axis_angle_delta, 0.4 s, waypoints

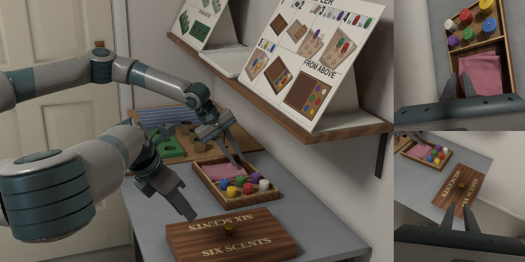R 566 -240 161, 50 18 -85, 34 -94 0, 25. L 860 172 51, 48 -19 -85, -87 -5 -49, 20. Base. Camera 324 -1124 751, 27 88 -39, 95 -30 -1

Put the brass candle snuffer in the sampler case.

right position: 0.0 0.0 0.0
left position: -3.7 0.0 4.2; rotation: 0.04 -1.00 0.01 2.8
base: 0.0 0.0 0.0
